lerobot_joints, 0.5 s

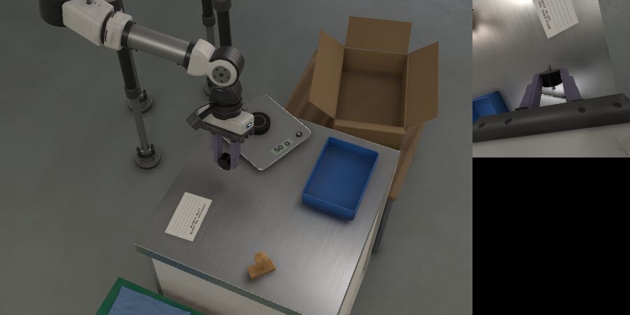R joints 47 97 -100 108 -105 76 -69, 781 26 798, 29 -11 -95, -71 -69 -14, 33. Torso joints 561. Camera 1574 -100 1885, -58 11 -80, 23 97 -4
{"j1.pos": 47.0, "j2.pos": 97.0, "j3.pos": -99.8, "j4.pos": 108.1, "j5.pos": -104.8, "j6.pos": 76.2, "j7.pos": -69.0, "grip.pos": 30, "t1.pos": 561.4}

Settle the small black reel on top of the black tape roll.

{"j1.pos": 43.8, "j2.pos": 101.4, "j3.pos": -97.0, "j4.pos": 120.9, "j5.pos": -100.7, "j6.pos": 79.3, "j7.pos": -76.4, "grip.pos": 25, "t1.pos": 561.2}
